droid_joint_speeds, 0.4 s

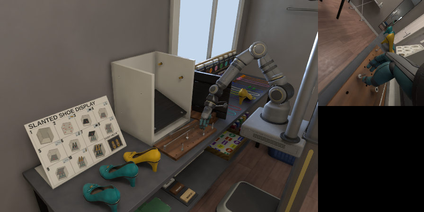R joints 11 35 41 121 37 20 -101, 354 263 77, 0 0 -100, 2 100 0, 24, tips 12 21 104, 20 58 105, 5 58 105. Torso joints 573. Base. Camera -153 1293 773, 57 -69 -45, -76 -65 2

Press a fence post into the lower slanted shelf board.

[-0.02, 0.23, -0.02, -0.05, -0.04, -0.15, -0.10, 0.70, 0.000, 0.000, 0.000, 0.000, 0.000, 0.000, 0.000, 0.000, 0.000, 0.000, 0.000, 0.000, 0.000]
